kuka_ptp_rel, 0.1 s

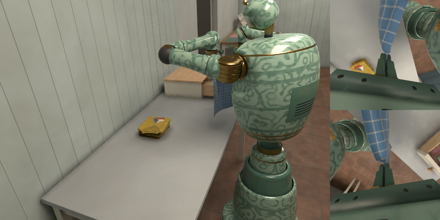R joints 93 37 -70 128 149 -134 51, 351 -129 1090, -1 1 -100, 100 1 -1, 2. L joints 107 33 -85 126 144 -119 42, 349 111 1091, 0 6 -100, -100 3 0, 2. Torso joints 344. Base. Camera -735 963 1558, 81 -40 -43, -48 -87 -9

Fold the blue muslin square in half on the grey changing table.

R: PTP_REL {A1 -0.34, A2 0.09, A3 0.09, A4 -0.51, A5 -0.14, A6 -0.21, A7 -0.52}
R: GRIP(5.2)
L: PTP_REL {A1 -0.24, A2 -0.20, A3 -0.07, A4 -0.65, A5 -0.10, A6 -0.16, A7 -0.37}
L: GRIP(4.7)
SET_base({forward -21.3, left 6.4, turn_left 0.06})
